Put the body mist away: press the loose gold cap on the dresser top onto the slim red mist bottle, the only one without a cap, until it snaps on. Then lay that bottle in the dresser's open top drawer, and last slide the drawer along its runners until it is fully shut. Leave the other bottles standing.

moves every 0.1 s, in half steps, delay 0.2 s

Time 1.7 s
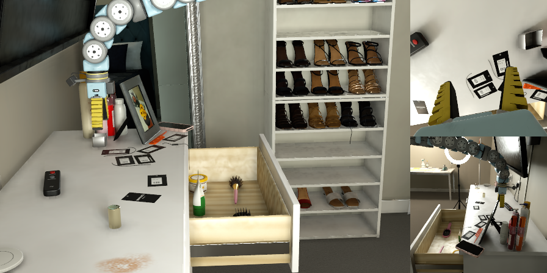C515 R414599648500600500497500600092e464506655

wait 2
Re505508493
hold
Re511522490
hold
Re507512494
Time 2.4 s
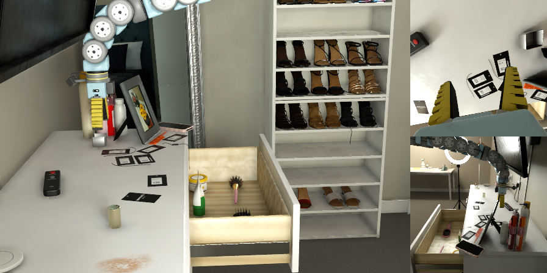C515 R414599648500600500497500600092e465507654

hold
hold
hold
hold
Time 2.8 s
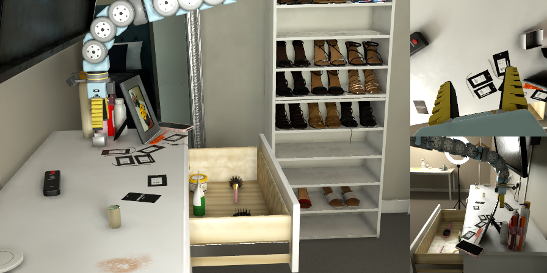C515 R414599648500600500496500600092e466510652

R507510494497502503460e521530492
R513512495498502506460e546558489
R520506500502496510460e561562489
R513496495502494516466e566554494
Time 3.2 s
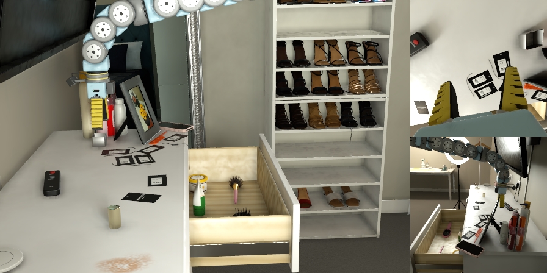C515 R414599647499600499497501600091e468513652

R517500481501494518500e566548498
R515502476500494520500e566540504
R513504460499492522500e560544508
R514504443498490521500e553548514
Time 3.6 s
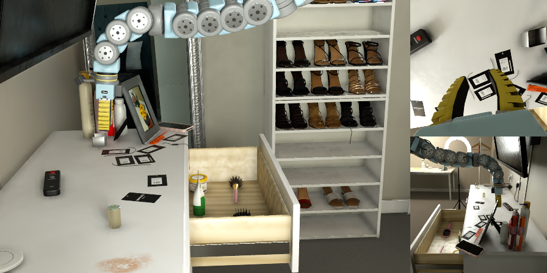C515 R418599646489599499494500600046e482525651

R520508428497490518500e547544507
R520508417497490516500
R522510407499490513500
R521508405498492510500
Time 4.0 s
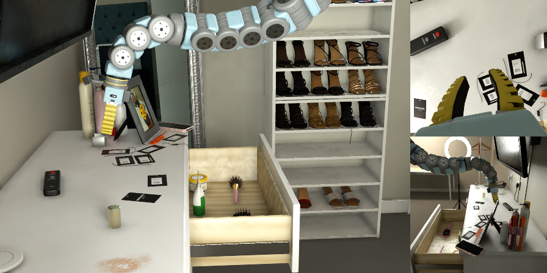C515 R421600634474596497488500599046e493534652

R524506404497492507500
R529506408498492504500
R531506407498492504500
R532504411498494504500
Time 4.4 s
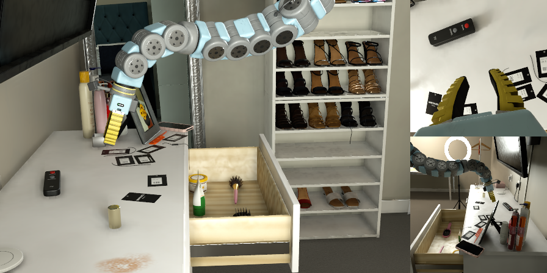C515 R426602613467594494481500598046e499539644

R536506411499494502500
R539504410500494500500
R541502415500494500500
R543504420500494500500
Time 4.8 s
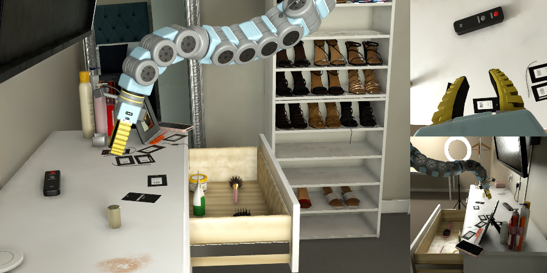C515 R434603593465593491476500597046e504541631

R538504431
R528500449500498500500e518494462
R519500467e512492477
R508500486e507496494
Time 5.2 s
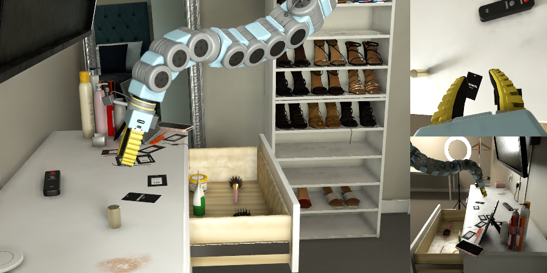C515 R443604576466593490472500596046e509541619

Re501500503
hold
hold
B500502500
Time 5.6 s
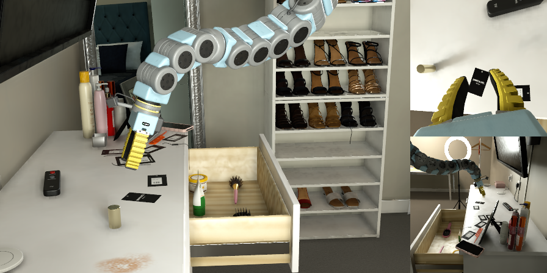C515 R445604571466593490471500596046e511541616

B500512500
B500526500
B500541500
B500551500
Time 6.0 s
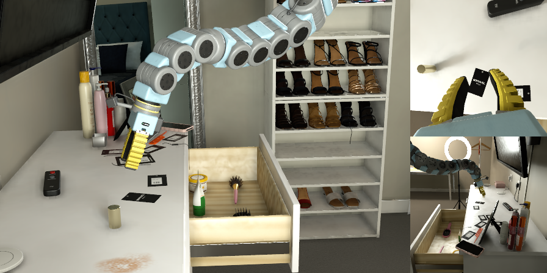C515 R445604570466593490472500596046e511541614

B500556500
R498500499500500500500 B500555499
B500551499
B500542500
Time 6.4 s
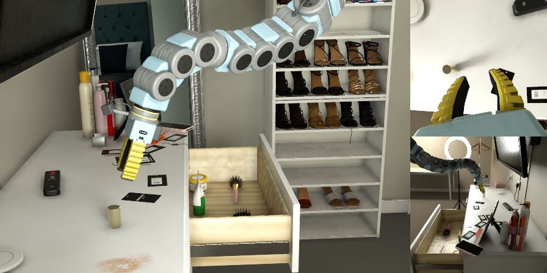C515 R446604548466593490471500596046e511541593

R502500501 B500529500
B500513500
hold
hold
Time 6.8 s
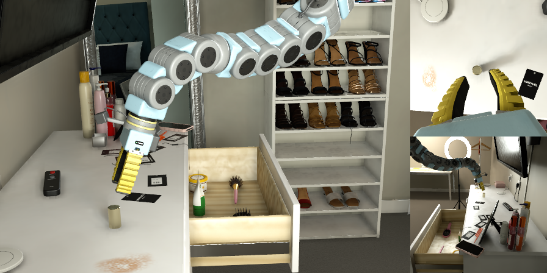C515 R446603529466593490472500596046e512540574

hold
hold
hold
R494512498
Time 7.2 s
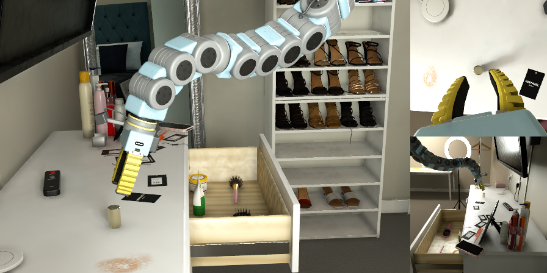C515 R446604529466593490472500596046e512541573

R488526497
R487534494
R490538498
R494536498500498500500
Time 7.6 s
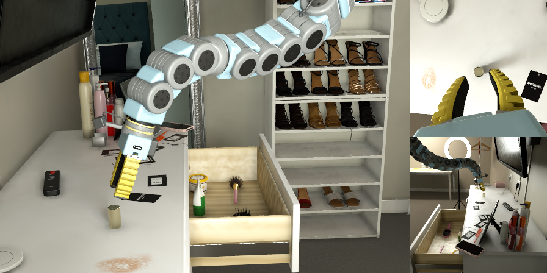C515 R445606528466593490471500596046e511540571

R498534499
R498530499
R499530502
R497514501
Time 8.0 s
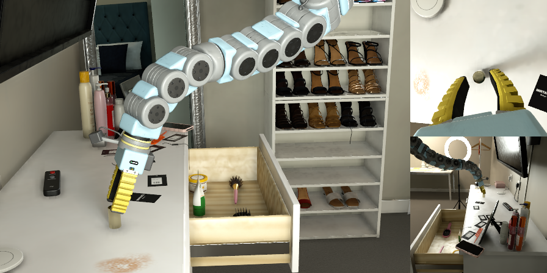C515 R443614528466594490471500596046e511540567

R502504501
hold
hold
R500500500500500500460
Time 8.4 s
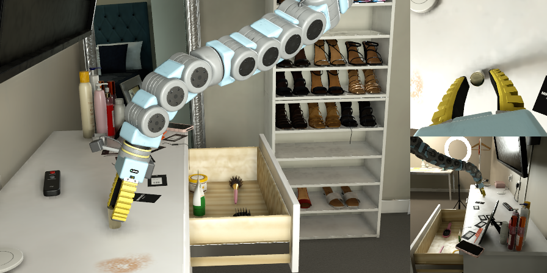C515 R443618528466593490471500596046e510540565

R500500500500500500460
R500500500500500500460
R500500500500500500470
hold
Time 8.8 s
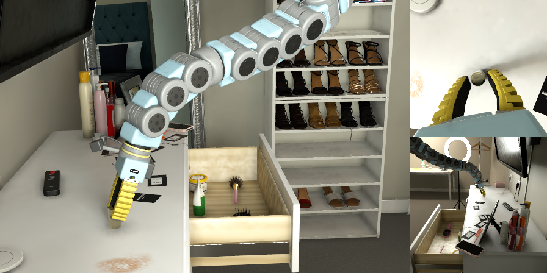C515 R443618528466593490471500596030e511540565

R502502501
R502498501
R501482503
R498464506
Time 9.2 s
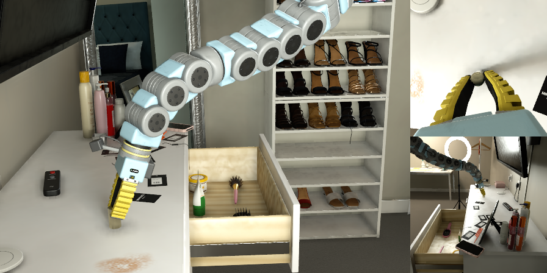C515 R443618528466593490471500596022e511540566

R494452519
R492448540500502500500
R486446564
R484446582
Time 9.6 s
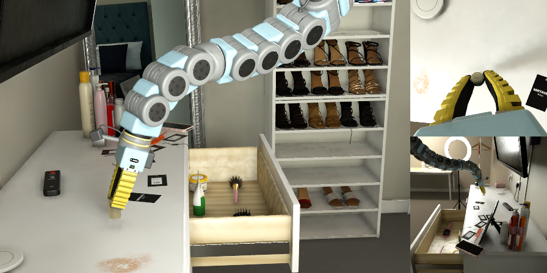C515 R443611530466593490471500596022e511541571

R483442591
R485446591499502497500
R483446591e477478588
R481448594500502500500e480474587
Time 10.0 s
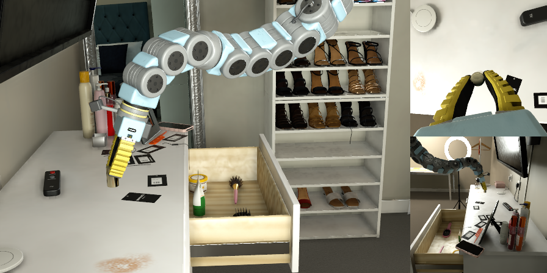C515 R441599546465593490472500596022e507542589

R481452596
R481452596501502498500
R482452597
R482456599500502500500
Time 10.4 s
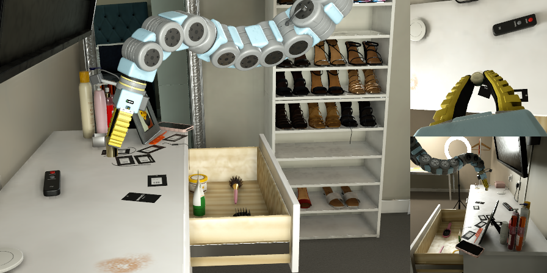C515 R437587567464593490473500596022e504537609

R482458599500502500500
R481460601498504499500
R481462601
R481464601500502500500e497470573
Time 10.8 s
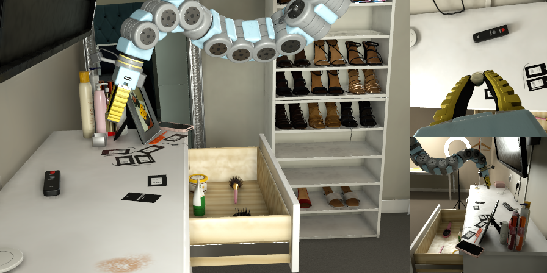C515 R434577588465593491474500597022e501532626

R481466601e498466571
R483470601500502500500
R483476601
R483478601500502500500
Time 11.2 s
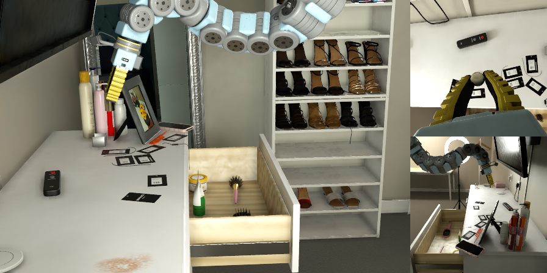C515 R430569611464593491476500597022e501526643

R482480603
R481482605502502501500
R482484603501504503500
R484488604
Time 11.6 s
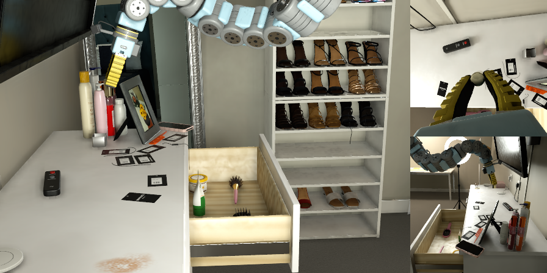C515 R426564633465593491477501597022e501522656

R486492603
R484492593502502501500
R486496572
R492500549
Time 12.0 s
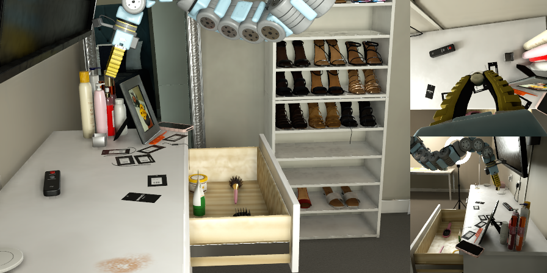C515 R422561657464593491478501598022e500518665

R499502523
hold
hold
hold
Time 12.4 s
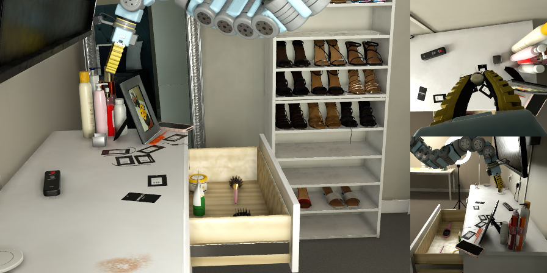C515 R420561669463593492479500598022e499516668

B500499500
B500491500
B500478500
B500464500
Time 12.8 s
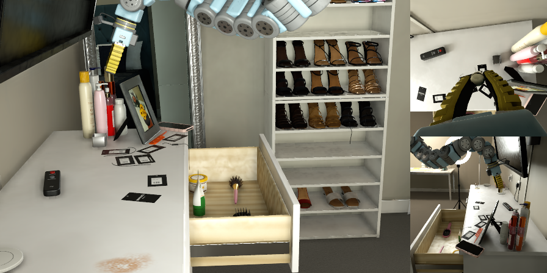C515 R420561669463593493479500598022e499516668

R499498502498500499500 B500453500
B500446501
B500443501
B500446501
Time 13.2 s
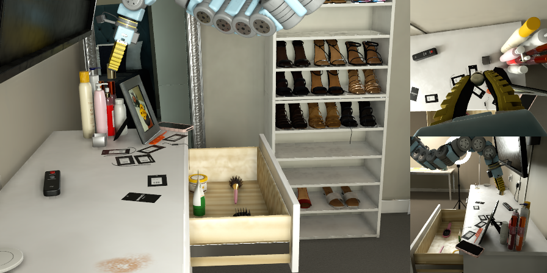C515 R420561686464593492479500598022e498516683

B500453500
B500464500
B500478500
B500492500
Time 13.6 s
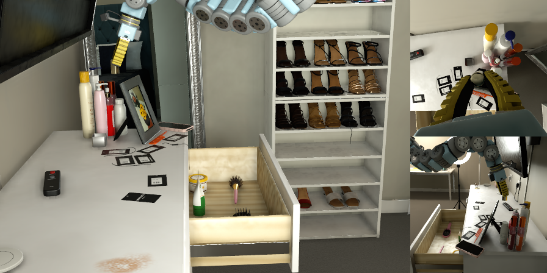C515 R419561708464593492479500598022e497516706

hold
hold
hold
hold
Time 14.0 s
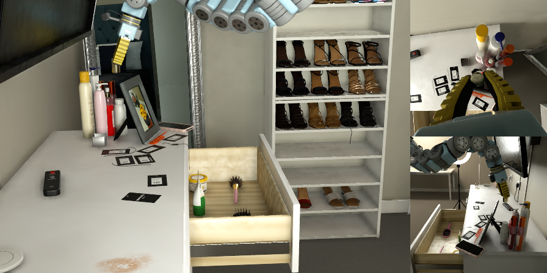C515 R419561712464593492479500598022e497516712

hold
R486506513
R472512525
R465512531
R467518531
